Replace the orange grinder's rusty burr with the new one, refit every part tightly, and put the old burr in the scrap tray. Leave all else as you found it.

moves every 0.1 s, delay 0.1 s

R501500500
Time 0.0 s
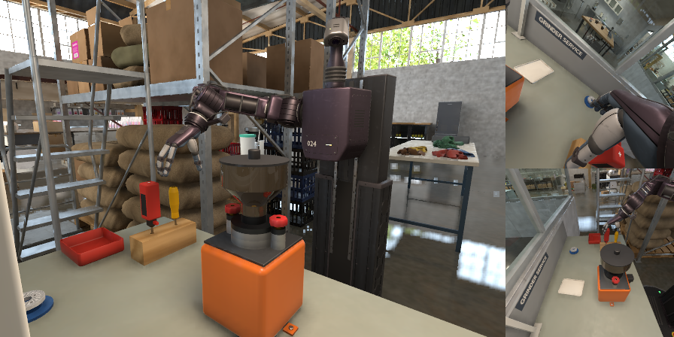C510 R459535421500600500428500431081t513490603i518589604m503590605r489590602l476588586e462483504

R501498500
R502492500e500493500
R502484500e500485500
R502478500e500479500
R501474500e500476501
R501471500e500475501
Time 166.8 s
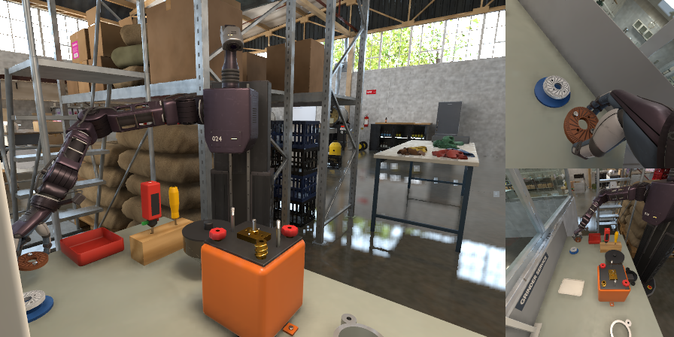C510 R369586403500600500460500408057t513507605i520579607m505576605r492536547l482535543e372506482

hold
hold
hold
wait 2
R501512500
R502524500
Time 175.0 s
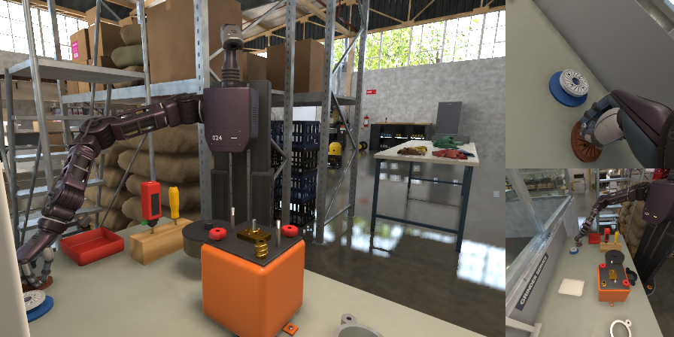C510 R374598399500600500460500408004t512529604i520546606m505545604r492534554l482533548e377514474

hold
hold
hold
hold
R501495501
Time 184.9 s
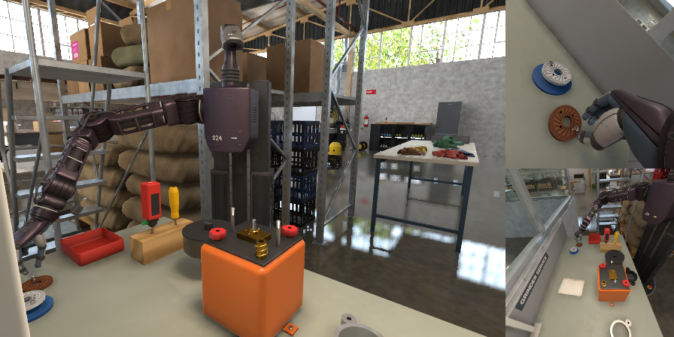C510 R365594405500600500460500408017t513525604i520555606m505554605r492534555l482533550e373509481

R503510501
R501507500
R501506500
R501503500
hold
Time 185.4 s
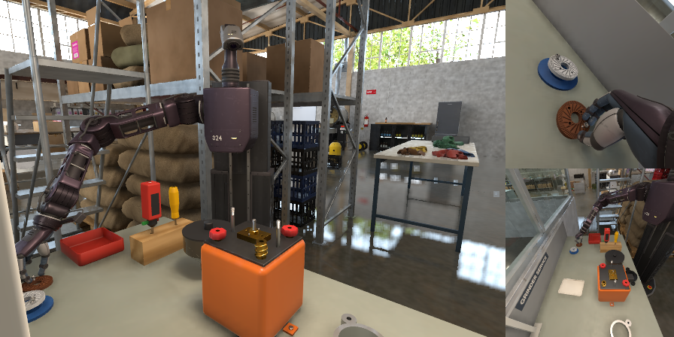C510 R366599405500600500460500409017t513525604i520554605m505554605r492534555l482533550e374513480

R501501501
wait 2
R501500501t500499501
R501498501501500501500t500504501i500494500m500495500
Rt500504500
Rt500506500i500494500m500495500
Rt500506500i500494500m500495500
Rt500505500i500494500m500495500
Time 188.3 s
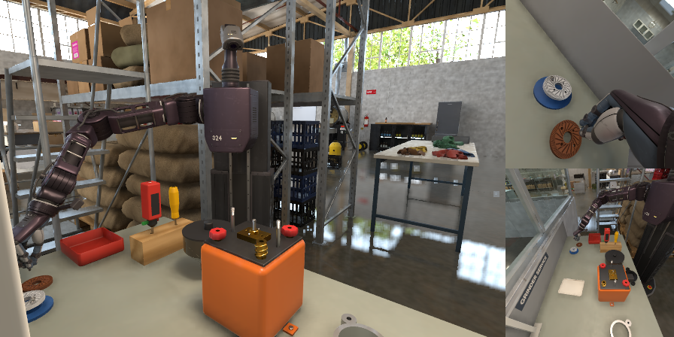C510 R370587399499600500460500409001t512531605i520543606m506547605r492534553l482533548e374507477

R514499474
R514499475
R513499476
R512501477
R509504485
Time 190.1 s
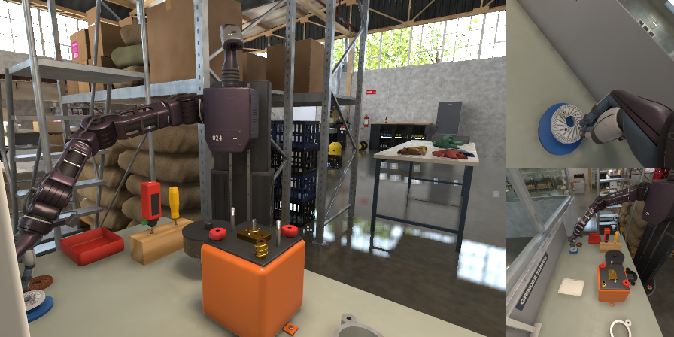C510 R378592382499600500460500409001t512531605i520543606m506547605r492534553l482533548e385513461

R501500500499500499500
R501500500
R501500500
R502500500
R503500501
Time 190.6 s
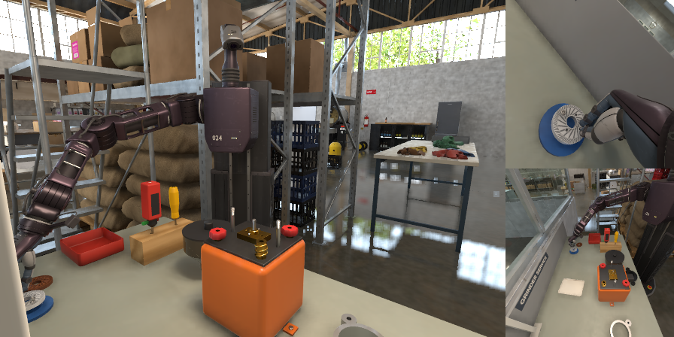C510 R378592381500600499460500409001t512531605i520543606m506547605r492534553l482533548e386513461

R502500502
R501499503
R500499503
R499500502
R499500500
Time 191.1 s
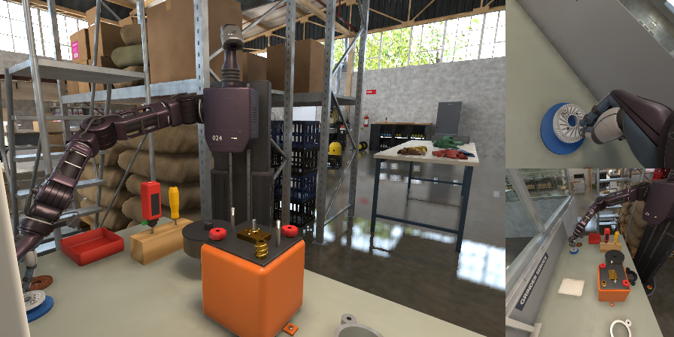C510 R379592382500600500460500409001t512531605i520542606m506547605r492534553l482533548e385513461

hold
R501499499
R501499499
R502499499
hold
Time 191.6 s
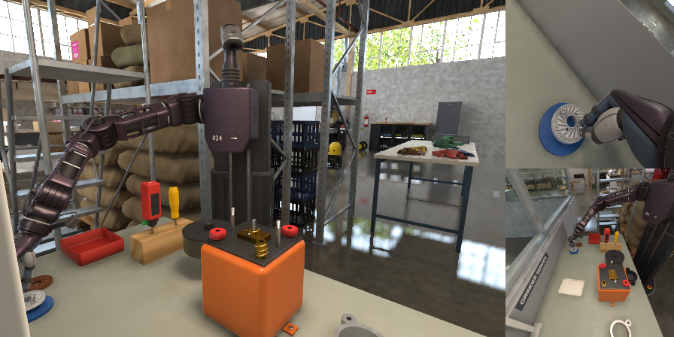C510 R378592381500600500460500409001t512531605i520542606m506547605r492534553l482533548e386514461

R503499501
hold
R502500502
R501500503
R500499503
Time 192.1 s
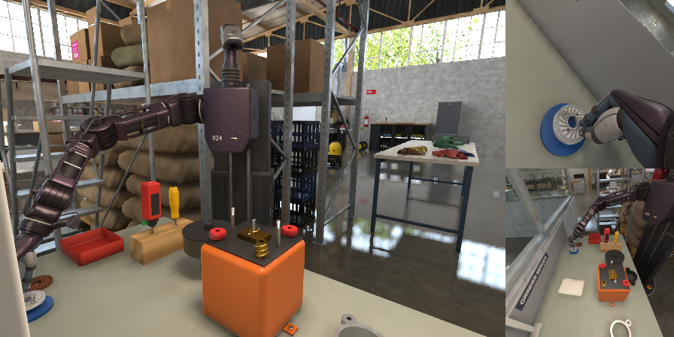C510 R379593381500600500460500408001t512531605i520542606m506547605r492534553l482533548e386514461

R499499502
R500501500
R501503499
hold
hold
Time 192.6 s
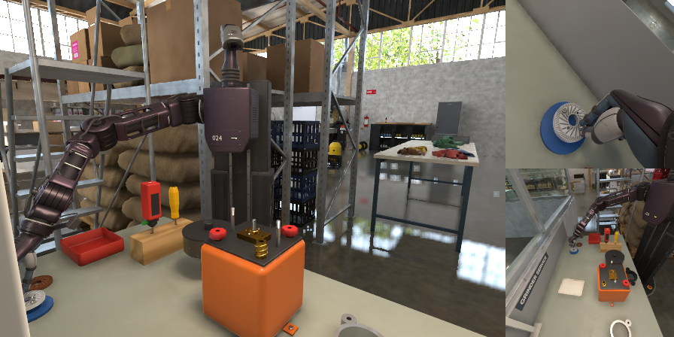C510 R378593382500600500460500408001t512531605i520542606m506547605r492534553l482533548e386514461

hold
Rt501503499i500501500m500499499
Rt500499500i500501500m500499500
Rt500498500i500503501m500502500
Rt500496500i500506501m500504500
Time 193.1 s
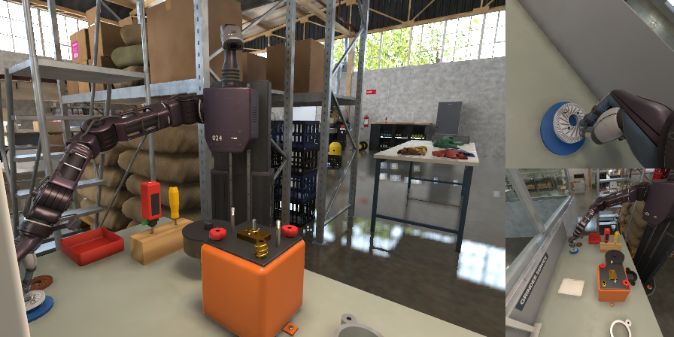C510 R378594382500600500460500409002t512531605i519541605m506548605r492534553l482533548e386514461

Rt500492500i500514501m500509500r500500501
Rt500494500i500514500m500507500r500500502l500500501
Rt500498500m500502500
Ri501503499l500500502
Rr500500501
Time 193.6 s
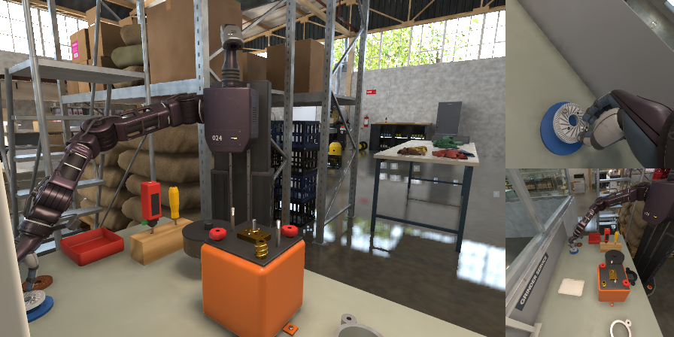C510 R378594382500600500460500409020t512524605i519555606m506556605r492534554l482533549e386514461

hold
R501497501i500499500
R501492501
R501488501
R501487501e496490500
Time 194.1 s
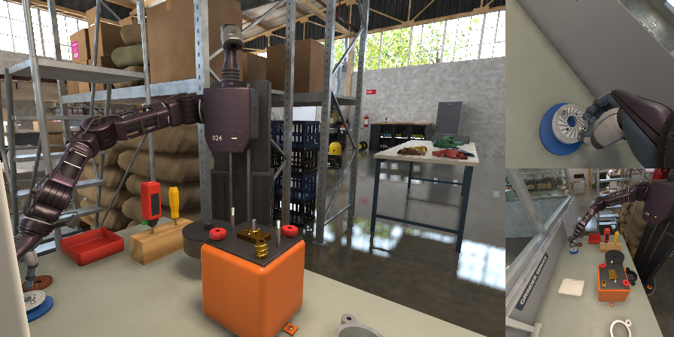C510 R378592382500600499460500408017t512524605i520554606m506554605r492534555l482533550e385513461

R501490500
hold
R501498501
hold
hold
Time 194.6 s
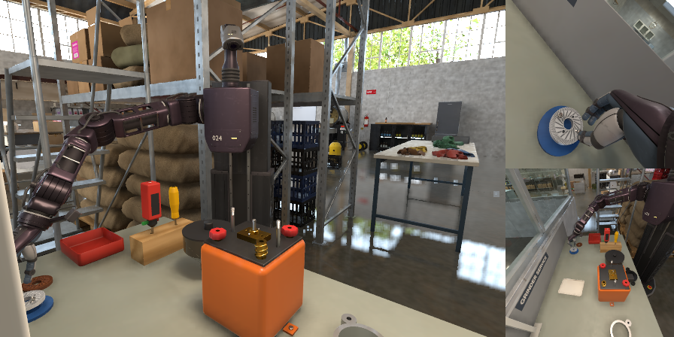C510 R378589382500600500460500409017t512524605i520554606m506554605r492534555l482533550e384510461

hold
R505496498500492501500t500489500i500511500m500511500
R509494497500484501500t500477500i500523500m500523500
R510493496500483500500t501472500i500528500m499528500
R509493497500485500500
R507495498500490500500
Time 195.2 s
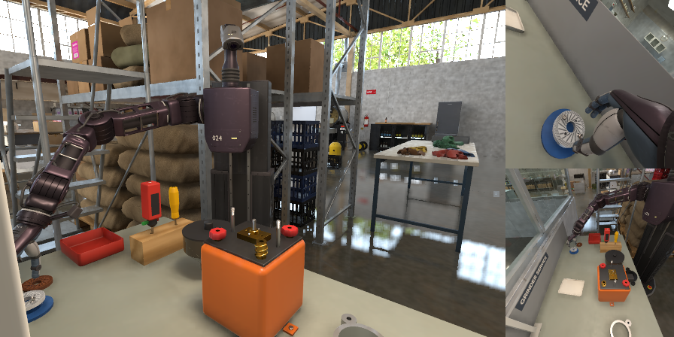C510 R381587380500600500476500403059t512504606i520576607m506575606r492534555l482533550e384509461

Rt500497499
hold
hold
hold
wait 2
R501509501t500503501m500499500
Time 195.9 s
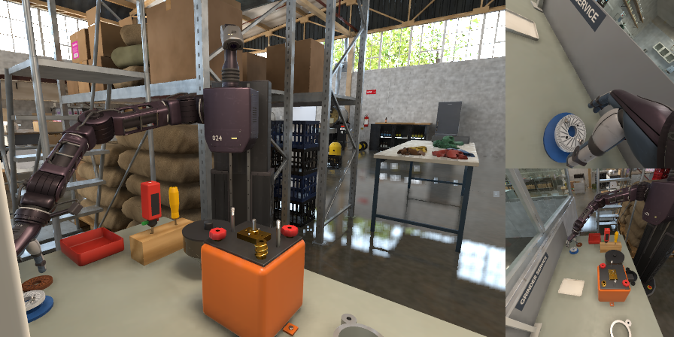C510 R382586380500600500485500401078t513494604i520585606m505584605r492534555l482533550e384509461

R500518501t500511502i500497501m500495500r500500499l500500499
R501519501t500504501i499500500m500498500r499500500l501500500
R501516501t500511501i500496501m500495500r500500499l500500499
R501514501t500518500i499491502m500491500r500500497l500500498
R501511501t501521500i500490502m500490500
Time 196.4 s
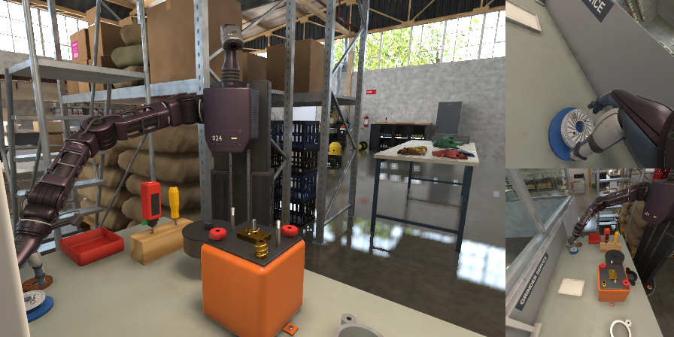C510 R382594380500600500485500401067t513502606i519583606m505581605r491534555l482533550e387514460

Rt500488498i500502499m500506500r500500502l500500501
R501504501t500485497i500503498m501508500r500500502
R501503500501500500500t501484497i500504498m501508500
R501500500t500500499i501507498m500494500r500500501
Rt500513501i501509498m500489500
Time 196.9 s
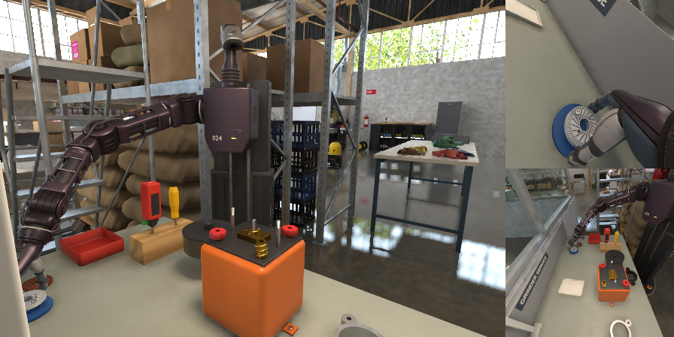C510 R382597380500600500485500401074t513495604i519579607m505584606r492534555l482533550e388516459

Rt500514501m500489500
Rt500504500i500501499m500501499
Rt500509500i500494501m500498499r500500499l500500499
Rt501518499i499489501m500492499r500500497l501500498
Rt501523498i499491500m500489499
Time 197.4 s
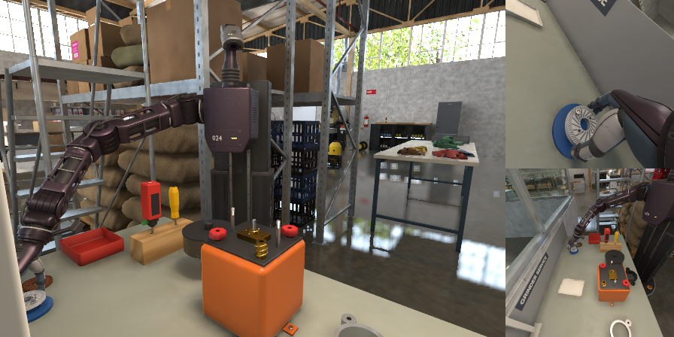C510 R382597380500600500485500401062t513504605i520580607m505576605r492534555l482533550e389516459

Rl501500498
Rt501524497i500491499m500488499r500500498l500500498
Ri500490500m500487499r500500498
Rm500486498r500500498l500500498
hold
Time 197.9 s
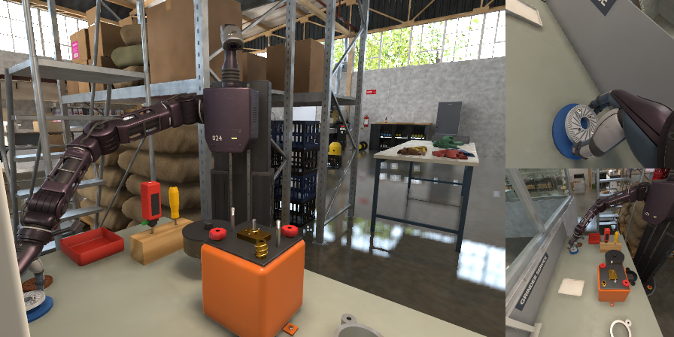C510 R382597380500600500484500401057t513507605i520578606m505575605r492533551l482533546e389516459

Ri499490500r500500498l500501498
hold
R501498501
R501493501t502524496m500487498r500501499l500501499
R501486501
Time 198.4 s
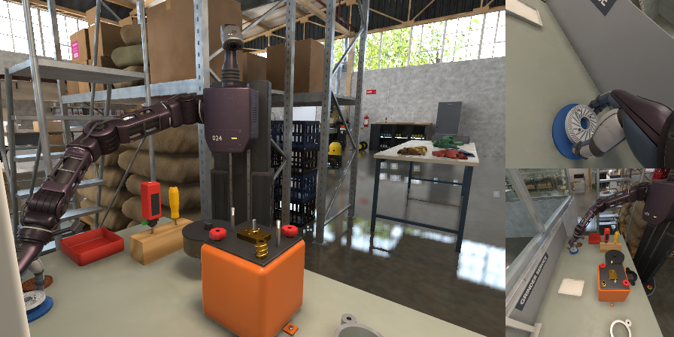C510 R382597380500600500485500401057t512507605i520577606m505575605r492533549l482534544e388516459

R501476501e491480502
R501467501e488477505
R501459501i498490500r499501499l500500499e486475509
R502455501e487474510
R502458501
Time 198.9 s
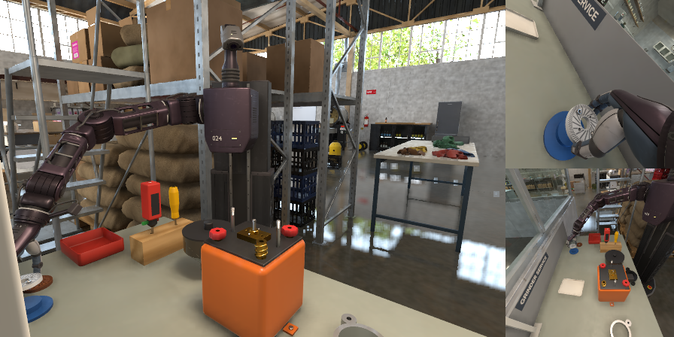C510 R382584380500600500484500401057t513507605i520578606m505575605r492534548l482535543e383507461

R501464501
R501478501t500523497r500501499
R502490500
hold
hold
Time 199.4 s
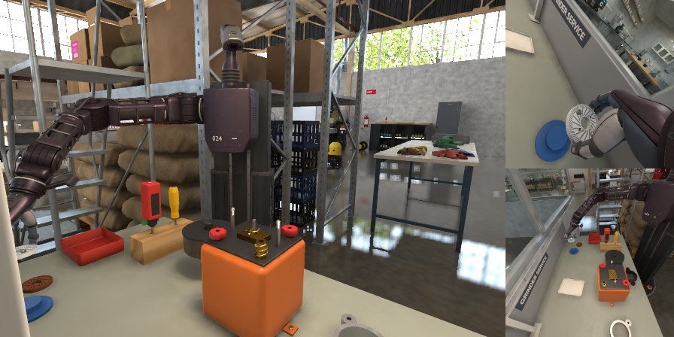C510 R382569380500600500485500401057t513507605i520577606m505575605r491536547l482535543e380499465

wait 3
R501498501
R501493501e500493500
R501486501e500486500
R502478501e500480500
R502473501e499477501
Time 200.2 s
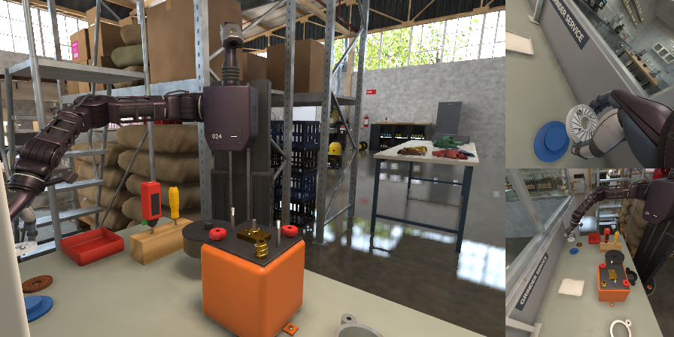C510 R382566380500600500484500401057t513507605i520577606m505575605r491536547l482535543e380496464

R501473501e499477501
R501477501e500479500
R501477501e500479500
R501477501e500478500
R501477501e500478500
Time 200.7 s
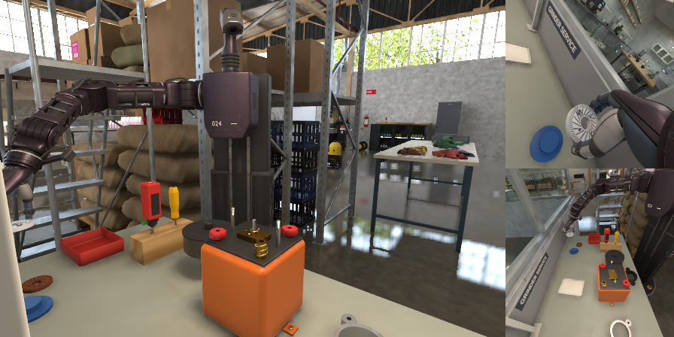C510 R382554380500600500485500401057t513507605i520577606m505575605r491536547l482535543e380484465

R502477501e500478500
R502475501e500477500
R501478501e500478500
R501485501e501483499
R502492501t499524497
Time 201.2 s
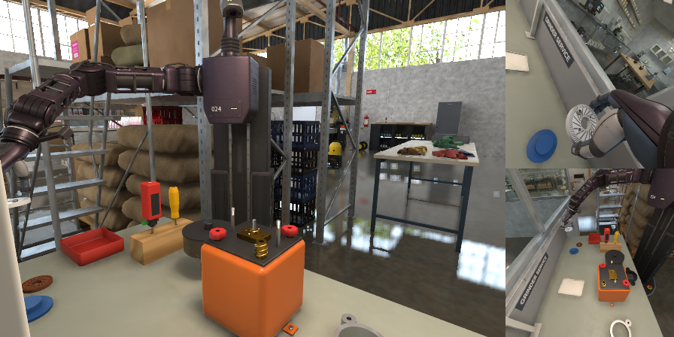C510 R382542380500600500485500401057t513507605i520577606m505575605r491536547l482535543e380472465

hold
R501499501
hold
hold
R502498501
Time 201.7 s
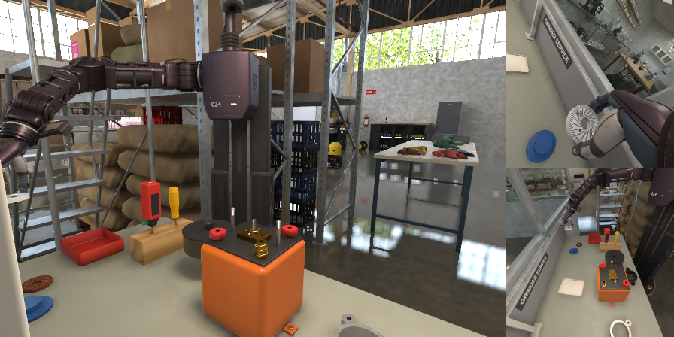C510 R382540380500600500485500401057t511507605i520577606m505575605r491536547l482535543e380470464

Rt502524497i499490501
B499502499
B498504496
B497506494
B497507493
B497507493
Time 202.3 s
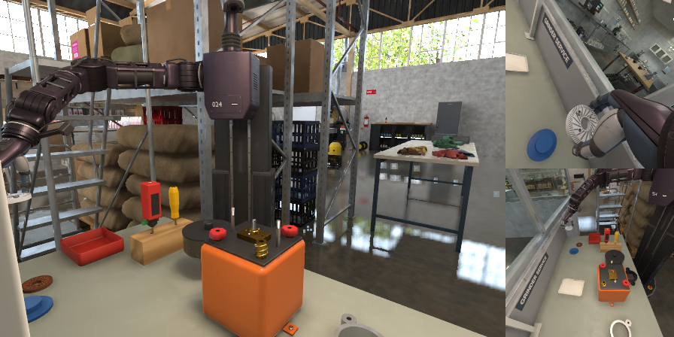C510 R382540381500600500484500401057t511507605i520577606m505575605r491536547l482535543e381470466

B497506494
Rt503524496
hold
hold
B500500499
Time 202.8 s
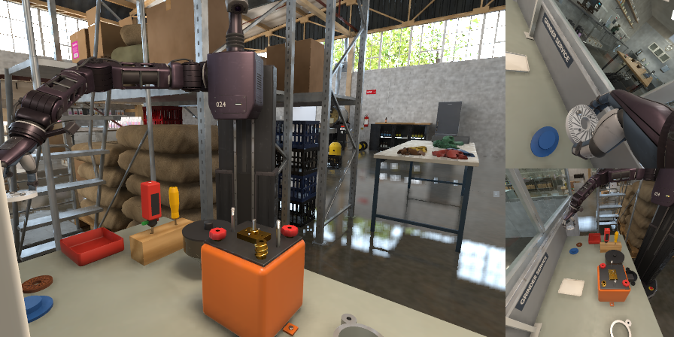C510 R383540384500600500482500402057t513507605i520577606m505575605r491536547l482535543e383470468

B499501499
B499502498
hold
B499502498
B499503498
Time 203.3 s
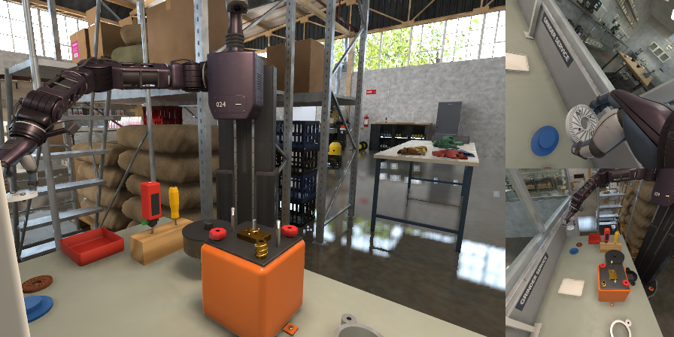C510 R383540384500600500482500402057t513507604i520577606m505575605r491536547l482535543e383470469

B499503497
B498503497
B498503497
B498503497
B498503496
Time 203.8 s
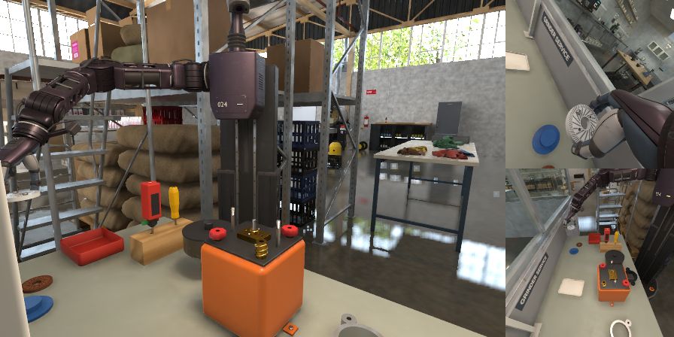C510 R383540385500600500481500402057t513507604i520577606m505575605r491536547l482535543e384470470

B498504496
B498505496
Rt500523497i499489500m501487498 B498505496
B498504495
B498504495
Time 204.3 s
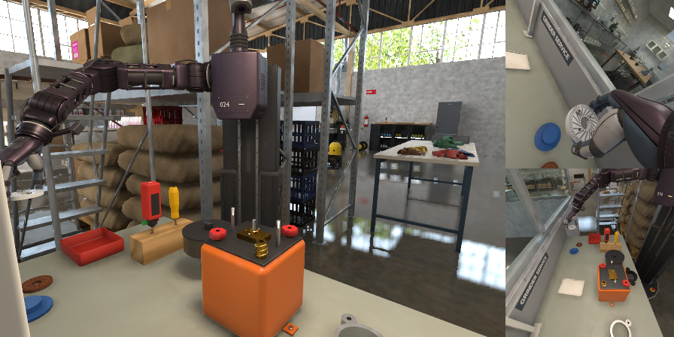C510 R384540388500600500479500402057t513507604i520577606m505575605r491536547l482535543e386470472

B498505495
B498505496
B497505496
B497505495
B498505495
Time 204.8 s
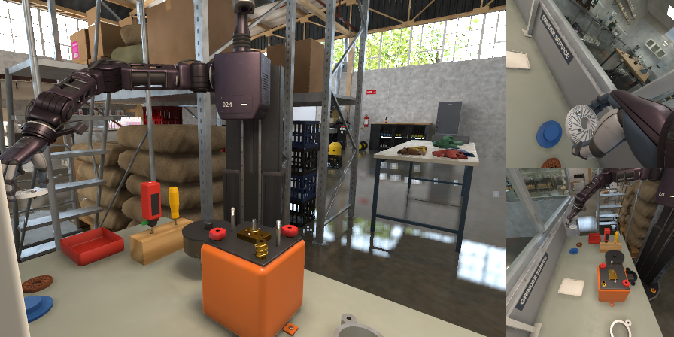C510 R384540390500600500477500403057t512507605i520577606m506575605r491536547l482535543e388470475

B498505495
B497505495
B497505495
B498504495
B498504495
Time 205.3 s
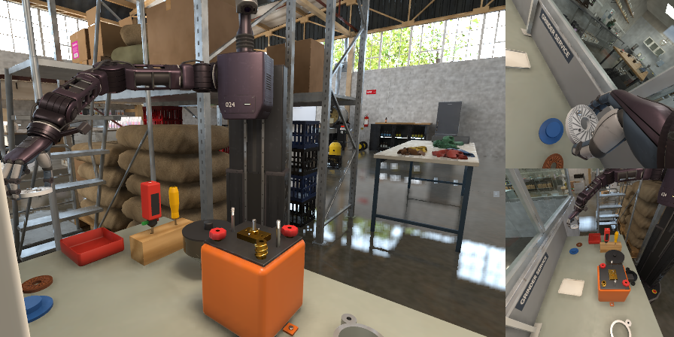C510 R385540393500600500476500403057t512506605i520577606m506575605r491536547l482535543e390470477

Rt502524497 B498505495
B498505496
B498504496
B498504496
B498504496
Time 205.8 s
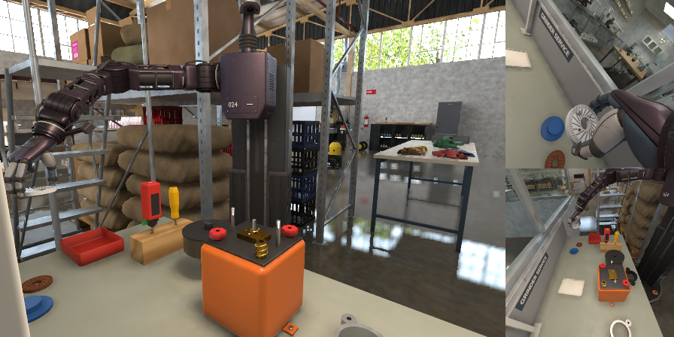C510 R385540395500600500474500403057t512506605i520577606m506575605r491536547l482535543e392470479

B498504496
B498504496
B498503497
B498503497
B499503497
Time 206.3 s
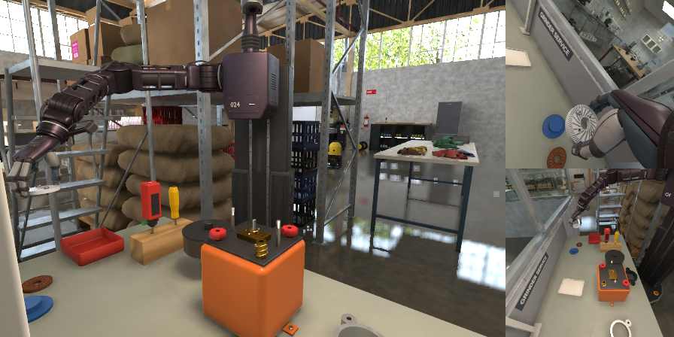C510 R385540397500600500473500404057t512506605i520577606m506575605r491536547l482535543e394470481

B499503497
hold
B499502498
hold
B499501499
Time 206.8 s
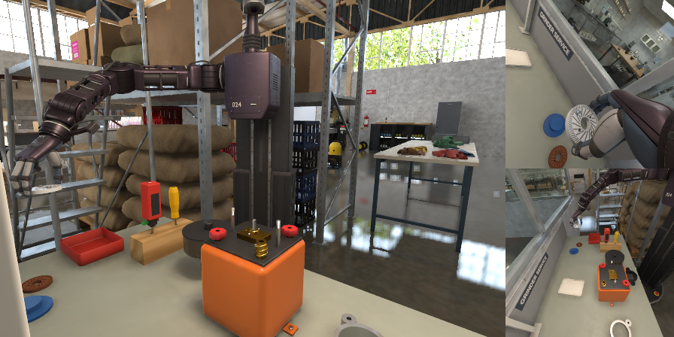C510 R386540398500600500472500404057t512506605i520577606m506575605r491536547l482535543e395470482

B499501499
Rt503524497
hold
B499501499
B498503497
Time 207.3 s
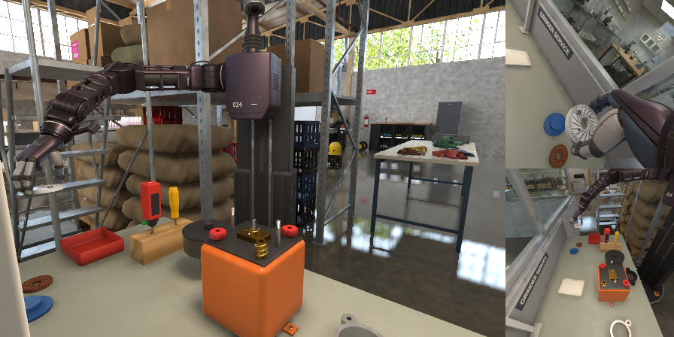C510 R386540399500600500471500404057t514506605i520577606m506574605r491536547l482535543e395470483

B497506494
B497507493
B497507494
B498504496
Rt500524497
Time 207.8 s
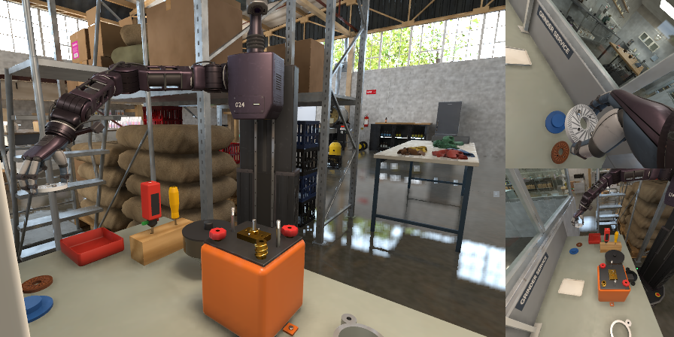C510 R387540402500600500470500405057t514506605i520577606m506574605r491536547l482535543e398470485

B500500499
B500501499
B499502498
B499503498
B498503497
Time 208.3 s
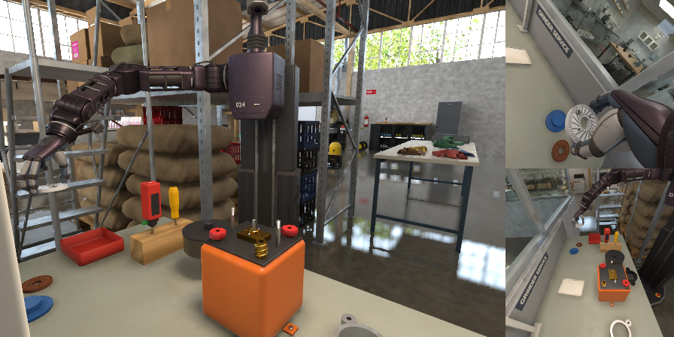C510 R386541402500600500469500405057t513506605i520577606m506574605r491536547l482535543e398470486

B498503497
B498504496
B498504496
B498505495
B498505495
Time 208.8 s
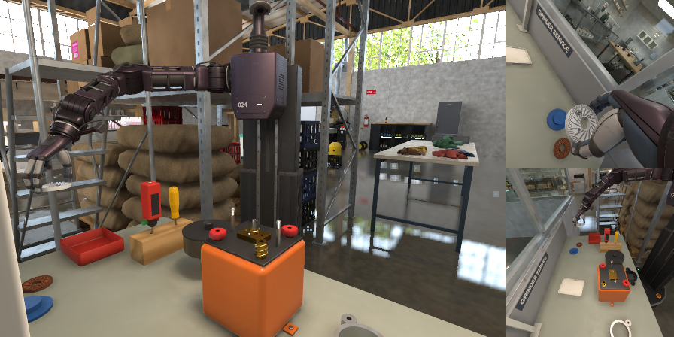C510 R387540404500600500468500405057t513506605i520577606m506574605r491536547l482535543e400470488

B498505495
B497504496
B497504496
B498504496
B498504496
